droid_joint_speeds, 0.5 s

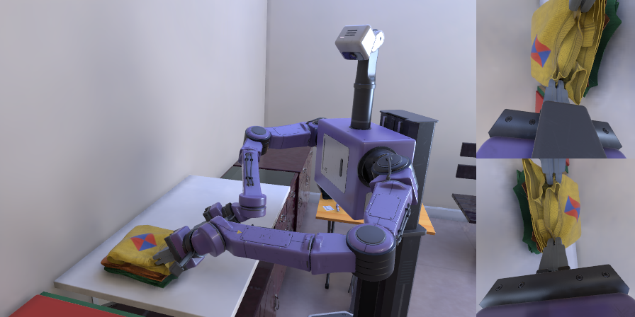R joints 92 -8 70 75 6 99 -7, 604 103 76, 86 -15 -49, 46 -18 87, 2. L joints 66 55 106 89 -88 -34 -88, 686 207 76, 68 -50 -54, -44 30 -84, 4. Torso joints 669. Base. Camera 607 1042 610, -14 -94 -30, -99 15 0

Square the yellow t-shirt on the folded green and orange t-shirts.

[0.00, 0.00, 0.00, 0.00, 0.00, 0.00, 0.00, 1.00, 0.03, -0.02, 0.00, -0.02, 0.01, -0.03, 0.02, 0.72, 0.000, 0.000, 0.000, 0.000]
